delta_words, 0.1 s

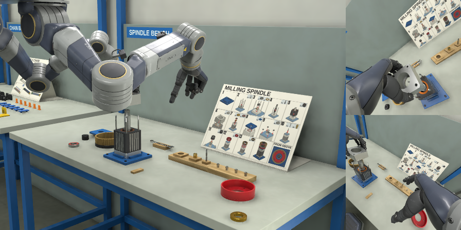R 30 230 1275, -30 94 17, 50 0 87, 96, tips 15 -12 123, 24 106 124, 6 106 126, -10 41 66, -22 39 59. L -177 280 1572, 0 100 0, -70 0 -72, 74, tips 15 -3 125, 21 -92 126, 4 -92 126, -12 -92 122, -28 -89 109. Base. Camera 1382, 0 22 98, 100 -1 0

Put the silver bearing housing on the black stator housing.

R right 0 tipaway 0t500500500i500500500m500500500r500500500l501500500 L right 1 down 22 near 10 tipaway 0 close 15t501468497i499516500m500510499r500504500l500499500 B500500500
